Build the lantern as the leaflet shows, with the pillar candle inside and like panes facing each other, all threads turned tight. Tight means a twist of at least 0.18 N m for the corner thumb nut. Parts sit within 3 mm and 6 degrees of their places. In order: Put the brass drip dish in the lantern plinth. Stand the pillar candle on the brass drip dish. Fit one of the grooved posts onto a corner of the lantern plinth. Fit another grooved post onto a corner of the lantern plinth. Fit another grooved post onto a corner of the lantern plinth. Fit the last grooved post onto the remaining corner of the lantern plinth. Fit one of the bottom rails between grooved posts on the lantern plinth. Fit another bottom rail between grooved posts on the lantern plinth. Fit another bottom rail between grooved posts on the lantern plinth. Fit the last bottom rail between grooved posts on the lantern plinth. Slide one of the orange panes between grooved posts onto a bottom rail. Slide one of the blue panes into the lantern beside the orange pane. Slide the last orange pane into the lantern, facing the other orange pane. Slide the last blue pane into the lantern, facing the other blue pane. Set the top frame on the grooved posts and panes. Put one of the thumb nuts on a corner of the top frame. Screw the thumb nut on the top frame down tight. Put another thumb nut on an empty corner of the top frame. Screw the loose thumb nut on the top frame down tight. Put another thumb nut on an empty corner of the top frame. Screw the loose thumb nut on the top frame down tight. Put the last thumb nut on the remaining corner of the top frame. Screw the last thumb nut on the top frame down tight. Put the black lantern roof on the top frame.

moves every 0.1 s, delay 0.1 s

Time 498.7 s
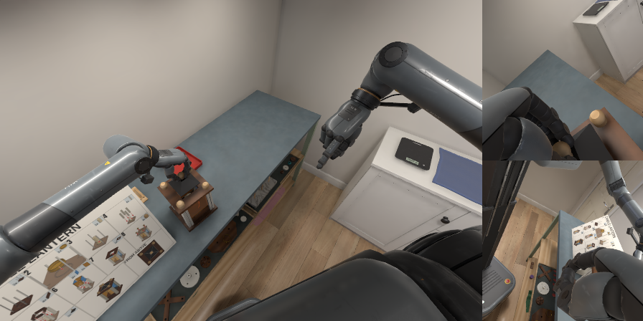C549 R565599340503600499414502450000t535577594i530610621m506540565r487537560e619560278 L448640349503600500429502430011t517469623i524443625m506440624r486457556e392586253

L499508499
hold
L501500500
hold
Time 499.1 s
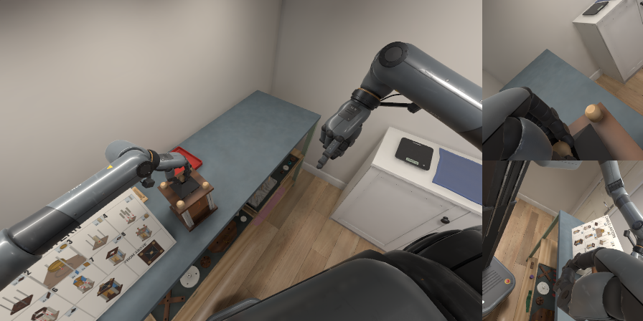C549 R565599340503600499414502450000t535577594i530610621m506540565r487537560e619560278 L448642349503600500429503430011t517469623i524443625m506440624r486457556e392587253

hold
L500501499
L500503499
L500505500
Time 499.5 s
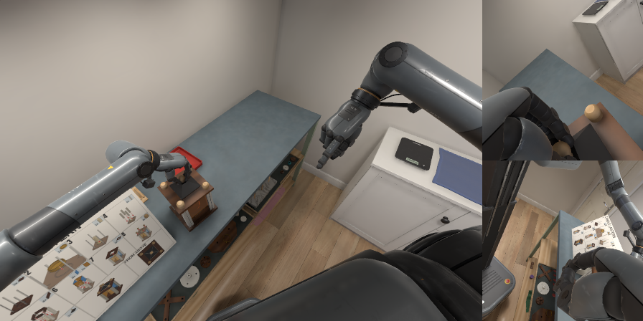C549 R565599340503600499414502450000t535577594i530610621m506540565r487537560e619560278 L448643349503600500429503430011t517469623i524443625m506440624r486457556e392588253

L500505500
L500504500
L500504500
hold
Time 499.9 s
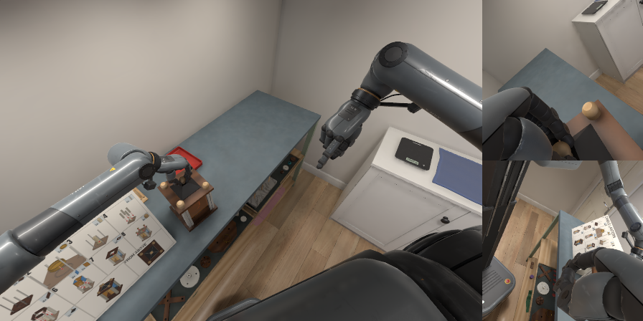C549 R565599340503600499414502450000t535577594i530610621m506540565r487537560e619560278 L448645349503600500429503430011t517469623i524443624m506440624r486457556e393588253

L500499500
hold
hold
hold
hold
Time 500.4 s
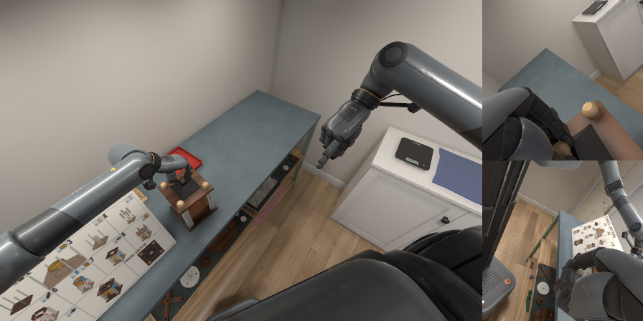C549 R565599340503600499414502450000t535577594i530610621m506540565r487537560e619560278 L448645349503600500429502430011t518469623i524443624m506440624r486457556e393588253

hold
L500500499t501487496i499507497m500506497
Lt500499500i500501500m500501500
Lt500501500i500499500m500499500
Lt500501500i500498500m500499500
Lt500501500i500498500m500498500
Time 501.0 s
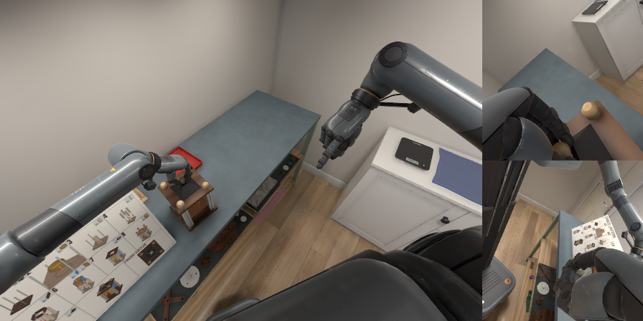C549 R565599340503600499414502450000t535577594i530610621m506540565r487537560e619559278 L448645349503600500429503430015t517471623i525441625m506438624r486457556e393588253

Lt500502500i500497500m500498500
Lt500508500i501488500m500492500r500501503
Lt500510500i501487500m500490500r500502506
Lt500507500r500503507
Lt500502500r500501506
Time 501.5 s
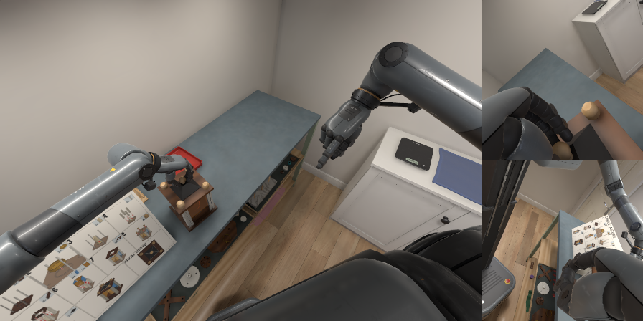C549 R565599340503600499414502450000t535577594i530610621m506540565r487537560e619559278 L448645349503600500429503430029t517477623i525432625m506431625r487459559e393588253

Lr500500504
Lr500500503
Lr500500502
hold
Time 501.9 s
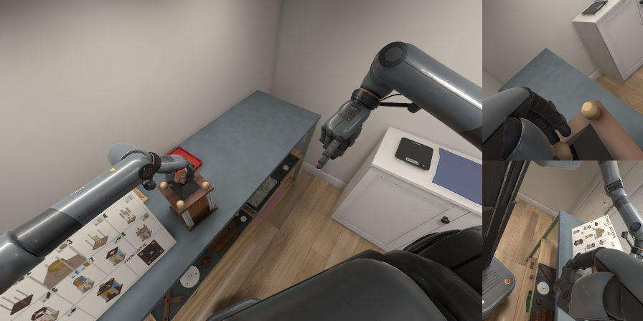C549 R565599340503600499414502450000t535577594i530610621m506540565r487537560e619559278 L448645349503600500429503430036t517479623i526427625m506427625r487460566e393588253

L500495500
L500485500
L499475498
L498467493
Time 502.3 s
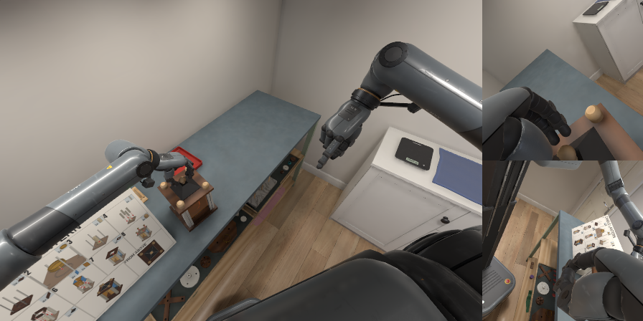C549 R565599340503600499414502450000t535577594i530610621m506540565r487537560e619559278 L448639349503600500429503430036t517479623i526427625m506427625r487460567e391586252

L496462484
L493461472
L492463466
L493467467
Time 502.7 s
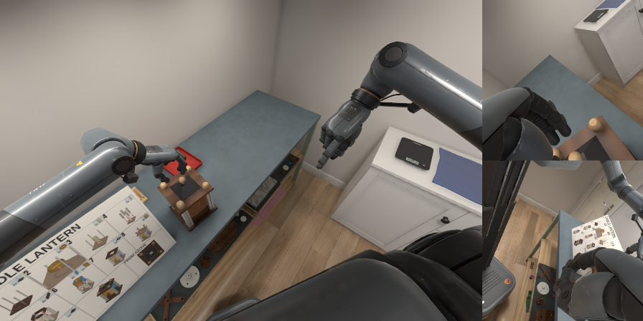C549 R565599340503600499414502450000t535577594i530610621m506540565r487537560e619559278 L446624340503600501429503430036t517479623i526427625m506427625r487460567e386581247

L494475474
L496483483
L498490490
hold
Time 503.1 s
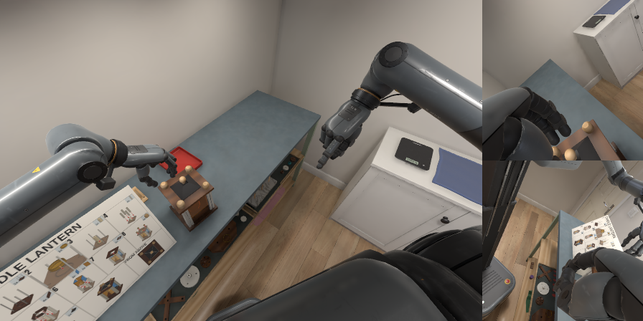C549 R565598340503600499414502450000t535577594i530610621m506540565r487537560e619560278 L444614330503600500429503430036t517479623i526427625m506427625r487460567e379575238

hold
L500500500
hold
hold
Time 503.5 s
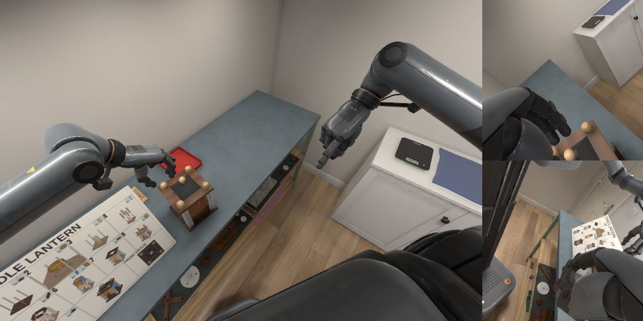C549 R565599340503600499414502450000t535577594i530610621m506540565r487537560e619559278 L444614330503600500429502430036t517479623i526427625m506427625r487460567e379575237

hold
hold
hold
hold
